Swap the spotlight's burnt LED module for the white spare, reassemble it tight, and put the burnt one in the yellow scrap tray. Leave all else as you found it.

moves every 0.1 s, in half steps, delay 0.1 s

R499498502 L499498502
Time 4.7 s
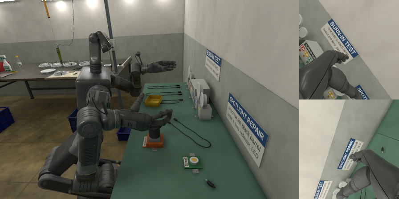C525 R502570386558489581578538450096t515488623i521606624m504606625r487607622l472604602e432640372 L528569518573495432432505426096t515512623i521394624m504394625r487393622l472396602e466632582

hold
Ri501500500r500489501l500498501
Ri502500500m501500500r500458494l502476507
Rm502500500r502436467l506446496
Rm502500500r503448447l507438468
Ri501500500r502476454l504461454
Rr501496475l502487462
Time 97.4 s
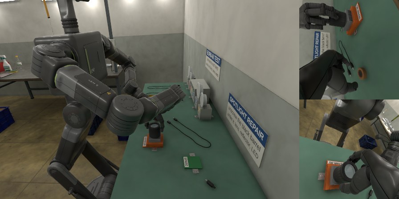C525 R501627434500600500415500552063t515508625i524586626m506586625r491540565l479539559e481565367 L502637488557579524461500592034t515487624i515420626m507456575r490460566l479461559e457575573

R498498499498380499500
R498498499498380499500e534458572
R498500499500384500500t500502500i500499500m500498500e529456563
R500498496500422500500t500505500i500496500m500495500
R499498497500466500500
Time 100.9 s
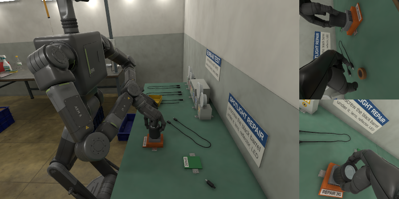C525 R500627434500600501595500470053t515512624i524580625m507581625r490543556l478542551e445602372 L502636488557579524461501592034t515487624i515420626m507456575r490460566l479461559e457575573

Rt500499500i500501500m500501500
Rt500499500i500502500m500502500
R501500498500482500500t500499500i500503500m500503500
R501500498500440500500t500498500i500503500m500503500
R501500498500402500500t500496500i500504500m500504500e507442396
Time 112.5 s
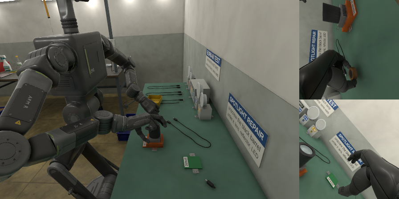C525 R501610401561579501574442535080t515500624i524594625m506595626r490540566l479540559e415567325 L505642490557579524461500592020t515479624i515431625m507456564r490459557l479460552e456575573

L504454585498494504500t501488498m500499499r499499499l500499499
L503466602498494504500
L502476608498494504500
L502484610498494504500
L504490609498494504500
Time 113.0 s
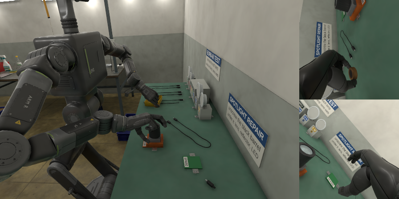C525 R501610401562579501574442535080t515500624i524594625m506595626r490540566l479540559e415567325 L505631511553581525456501590021t515479624i515431625m507455562r490458556l478458551e448554586

L504494609498494504500
L504496611498494504500
L502500608500494504500
L503502602500494504500
L503508582498496504500
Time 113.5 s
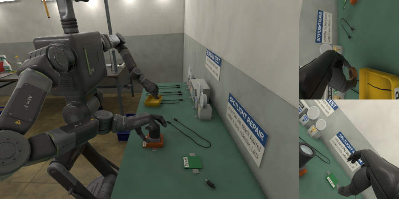C525 R501610401562579501574442535080t515500624i524594625m506595626r490540566l479540559e415567325 L506630539549583527452500588021t515479624i515431625m507455562r490458556l478458551e440533591

L501516557499496502500
L501516531
L501508512
hold
hold
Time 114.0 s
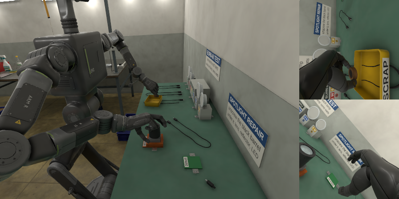C525 R501610401562579501574442535080t515500624i524594625m506595626r490540566l479540559e415567325 L506633552547584528450500586021t515479624i515431625m507455562r490458556l478458551e438530591

hold
L501498498499500502500
L502500501
L500510504500500500500
L497522507
L498536505
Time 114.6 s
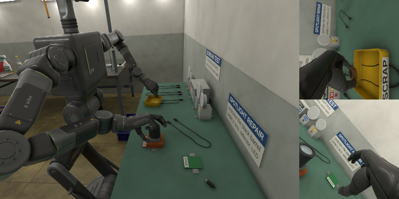C525 R501610401562579501574442535080t515500624i524594625m506595626r490540566l479540559e415567325 L506634553547584528450500586021t515479624i515431625m507455562r490458556l478458551e438530591

L499544502
L500542500
L500532500
L501522498
L501514498
